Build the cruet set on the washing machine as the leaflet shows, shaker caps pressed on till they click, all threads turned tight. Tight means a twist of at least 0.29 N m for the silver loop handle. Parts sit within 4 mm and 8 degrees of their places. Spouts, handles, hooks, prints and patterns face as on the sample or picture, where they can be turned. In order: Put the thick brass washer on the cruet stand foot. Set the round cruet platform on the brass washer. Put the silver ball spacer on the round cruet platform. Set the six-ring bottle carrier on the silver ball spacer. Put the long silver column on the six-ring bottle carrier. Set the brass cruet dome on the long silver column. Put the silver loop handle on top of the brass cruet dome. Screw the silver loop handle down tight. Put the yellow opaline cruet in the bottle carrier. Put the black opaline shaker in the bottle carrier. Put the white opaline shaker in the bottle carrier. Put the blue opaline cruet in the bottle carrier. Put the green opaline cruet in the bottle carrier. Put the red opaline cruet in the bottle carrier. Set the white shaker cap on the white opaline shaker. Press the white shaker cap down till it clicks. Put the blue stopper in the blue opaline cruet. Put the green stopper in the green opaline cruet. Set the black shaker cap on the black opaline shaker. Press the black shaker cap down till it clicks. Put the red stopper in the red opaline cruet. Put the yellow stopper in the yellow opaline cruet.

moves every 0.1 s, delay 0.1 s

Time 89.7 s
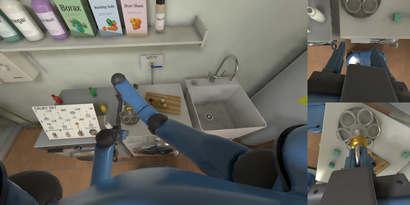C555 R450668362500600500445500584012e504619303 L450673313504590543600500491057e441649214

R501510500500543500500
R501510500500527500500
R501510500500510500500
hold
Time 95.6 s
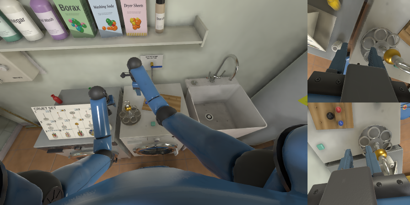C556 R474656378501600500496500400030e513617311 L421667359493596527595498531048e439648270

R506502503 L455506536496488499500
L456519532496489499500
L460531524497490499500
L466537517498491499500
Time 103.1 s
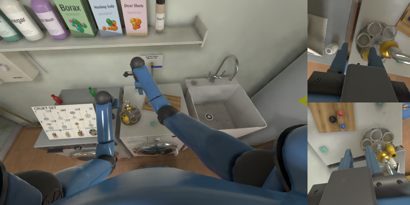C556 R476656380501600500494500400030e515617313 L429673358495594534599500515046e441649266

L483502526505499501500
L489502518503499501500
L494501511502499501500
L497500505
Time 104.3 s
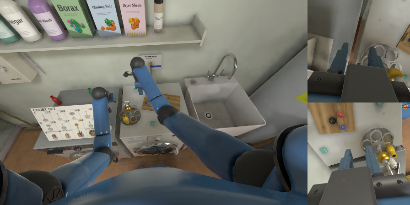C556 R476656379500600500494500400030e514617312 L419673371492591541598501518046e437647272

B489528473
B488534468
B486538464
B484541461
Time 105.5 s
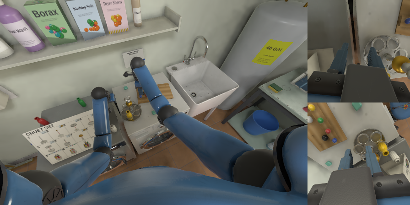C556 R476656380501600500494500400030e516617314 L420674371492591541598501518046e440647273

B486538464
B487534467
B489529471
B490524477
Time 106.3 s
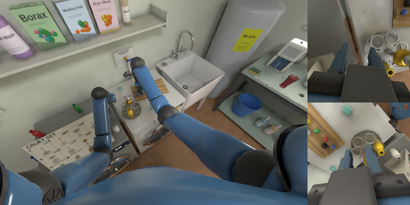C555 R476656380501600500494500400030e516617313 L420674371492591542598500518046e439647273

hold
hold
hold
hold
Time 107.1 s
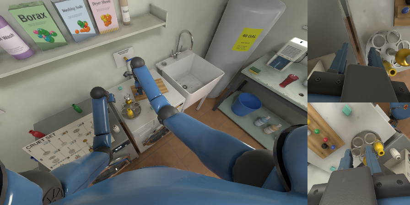C556 R476656380501600500494500400030e515617313 L418674371493591540599502514046e438646273

L460507494492518502500
L450507490492523501500
L445508486492526500500
L445510482494526499500
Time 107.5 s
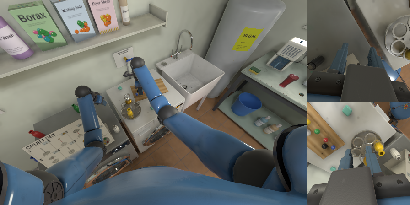C556 R476656380500600500494500400030e515617312 L399677367502595530599503484046e429643278

L446512478497526498500
L449514475499526497500
L452516473501525496500
L456517472503523496500
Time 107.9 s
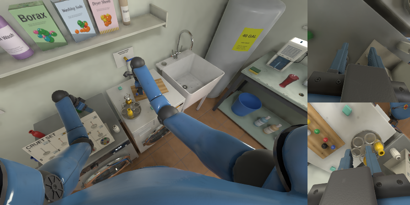C556 R476656380500600500494500400030e515617312 L376683357517596523585498447046e415638281

L461517471505521496500
L469515474506517496500
L476511478506513497500
L484507484504509498500
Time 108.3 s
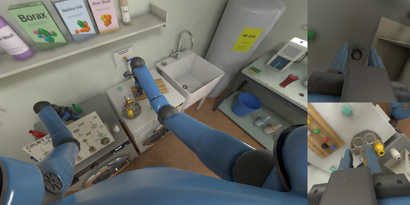C556 R476656380501600500494500400030e515617312 L360690345530593523566498425046e403633278

L491504489503506499500
L495501495
hold
L500500500
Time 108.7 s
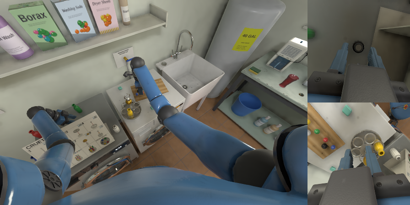C556 R476656380501600500494500400030e515617312 L356692341533591525560500420046e398632277

hold
hold
hold
L504506501
L507513502
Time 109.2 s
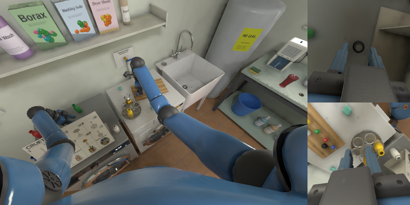C556 R476656380501600500494500400030e515617312 L356692342533591525560500420046e399632277

L507520502499500501500
L505522502
L503518501500500500500
L501512500500500500460
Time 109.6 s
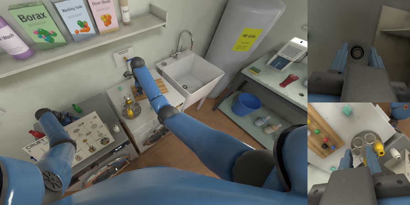C556 R476656380501600500494500400030e515617312 L359701342532592524560500420046e400632277

L500506500500500500460
L500501500500500500460
L500499499
L501500499500500500461
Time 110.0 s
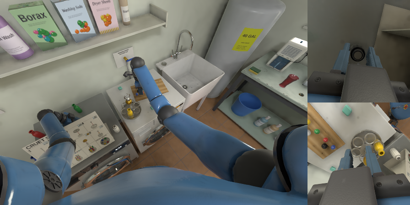C556 R476656380501600500494500400030e515617312 L359703343532592524560500420032e399631278

hold
L501499500
L501493501
L503486503
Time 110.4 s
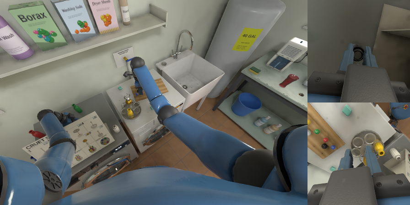C556 R476656380501600500494500400030e515617312 L359703343532592524560500420024e399632278

L511482509500501500500
L521480516500502500500
L533479524500504500500
L542480528500505500500
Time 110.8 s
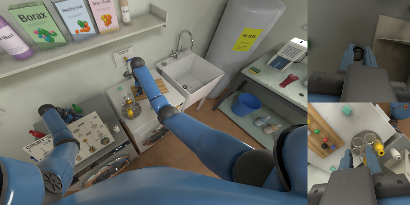C556 R476656380501600500494500400030e515617313 L366695348533592523558500419024e403633279

L546481528500504500500
L548481526501504500500
L550481522501505500500
L552481519500505500500
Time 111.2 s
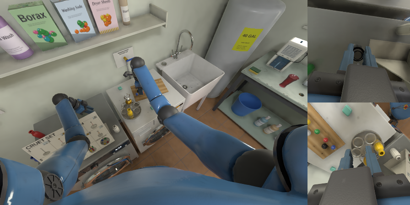C556 R476656379501600500494500400030e515617312 L386687360534592521552500415024e412636282

L553481516500505499500
L555483513500505499500
L556485510500505500500
L556487507500505500500
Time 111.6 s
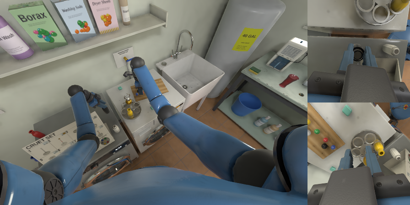C556 R476656380501600500494500400030e515617312 L410680367535592518546500411024e422638285

L554489503500505499500
L550492501501504499500
L542496498500503499500
L533499497500503499500
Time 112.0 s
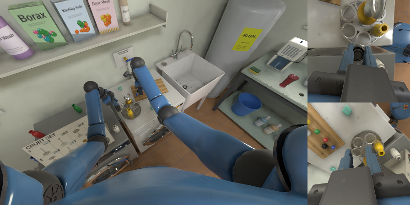C556 R476656380501600500494500400030e515617312 L433676368536592516540500408024e431640284

L521503498
L510507499500501500500
L503505500
hold
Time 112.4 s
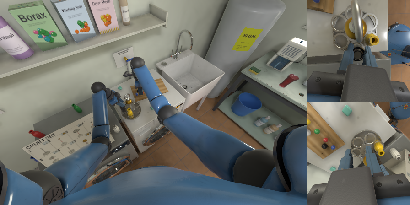C556 R476656380501600500494500400030e515617312 L441678368537592515538500407024e435642283

hold
L500499499
hold
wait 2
L501499500
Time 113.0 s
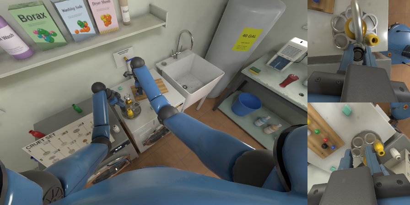C556 R476656380501600500494500400030e515617312 L441678368537592515538500407024e435642283

hold
hold
hold
L499503499
L499507499501501499500
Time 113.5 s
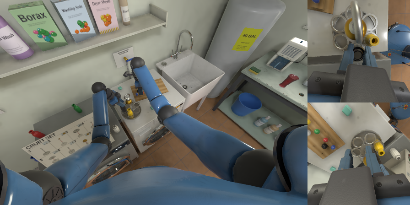C556 R476656380501600500494500400030e515617312 L441678368537592515538500407024e435642283

L499511499
L499514500
L500519499
L500523499
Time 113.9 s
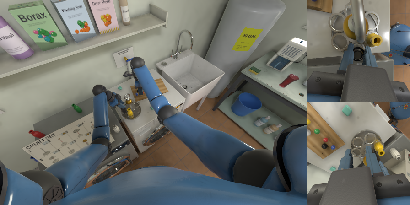C556 R476656380501600500494500400030e515617312 L441684368538591515537500407024e435642282

L500519499
L500512500500499500510
L500505500500500500509
hold
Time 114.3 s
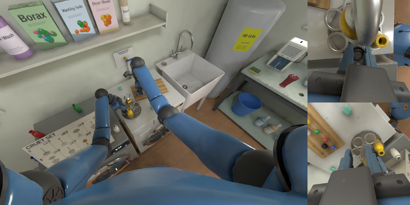C556 R476656380501600500494500400030e515617312 L441691368538591515537500407024e435643281

hold
hold
hold
L498493498
R499500499500500500515 L495484498500499500515
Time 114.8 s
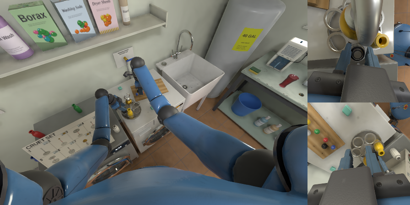C556 R476656380501600500494500400030e515617312 L441691368538591515537500407033e435643281

R495502495 L491475501502499500500
R488506490 L485470505503498499500
R479511481 L472474509505494499500
R471515474 L458481512506490499500
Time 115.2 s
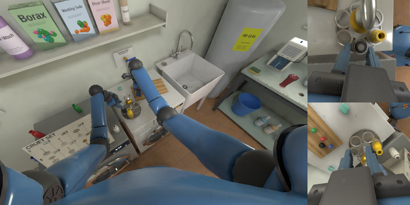C556 R472658376501600500494500400037e513618311 L435680369538590520540503408044e433642281

R464520468500499502500 L446487509505488499500
R460524464500498503500 L439492502503488500500
R459527463500496506500 L437496496502487500500
R460529465500495509500 L438496492502487500500
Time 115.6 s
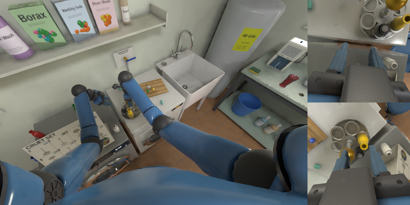C556 R457668362497600500497500400045e509623303 L411675372534588532556509417048e425640282

R460530466500494513500 L440497488501487501500
R459531467499493516500 L440497485501487501500
R459530469499493518500 L440497482501488501500
R461527471499494519500 L441497479501488501500
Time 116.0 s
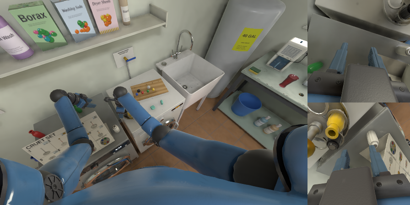C556 R438682347478597498506499400045e508629293 L383674366527588540571510430048e416639280

R468522475499496518500 L442497475501488501500
R475516479499498516500 L444497473501488501500
R483510485499499512500 L445496470501487502500
R489506491499499508500 L447496467501487502500
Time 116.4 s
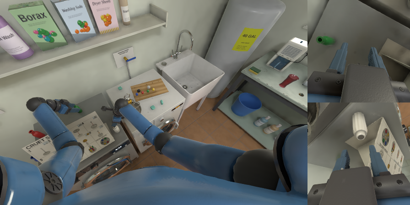C556 R426691336455589495512500401045e511635286 L358673354518587546582512444048e407637276

R495503496 L449497465501488501500
L450497463501488501500
L451497460501488502500
L453497458501488502500
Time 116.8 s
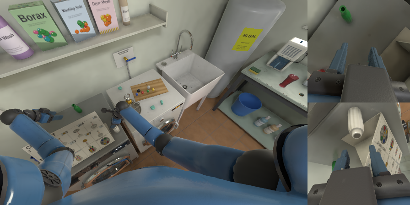C556 R423692335451587494512500401045e512636285 L335671338507586550591514461048e399635269

L456496455500488501500
L458496453500488501500
L461497451500488501500
R500500499 L464500449500488501500
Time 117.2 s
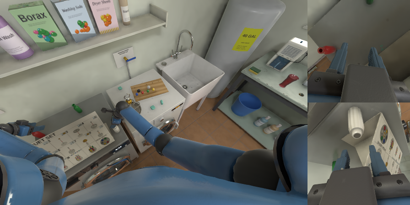C556 R423692335451587494512500401045e512636285 L316670318497586551596516479048e392634261

L469504446499488500500
L475509445498487498500
L485519449497487495500
L495527455496488493500
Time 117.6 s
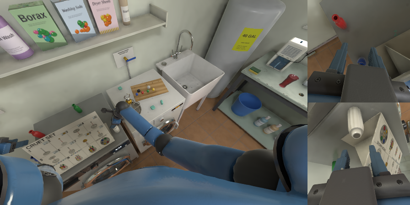C556 R423692335451587494512500401045e512636285 L304673294489587548599514497048e388633252

L504530466496490492500
L509528476496492493500
L510521485496495495500
L507513492497497496500
